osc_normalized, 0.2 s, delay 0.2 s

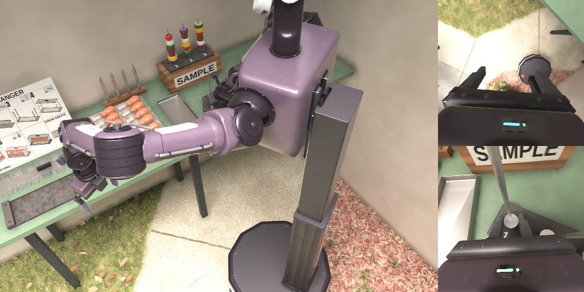R 539 -335 43, 63 -31 -71, -44 -90 0, 31. L 452 430 293, 0 0 -100, 0 -100 0, 110. Base. Camera -237 761 1245, 37 -54 -76, -86 -50 -7

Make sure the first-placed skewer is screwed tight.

[0.003, 0.003, 0.000, -0.001, 0.000, -0.215, 1.00, 0.000, 0.000, 0.000, 0.000, 0.000, 0.000, -1.00, 0.000, 0.000, 0.000]
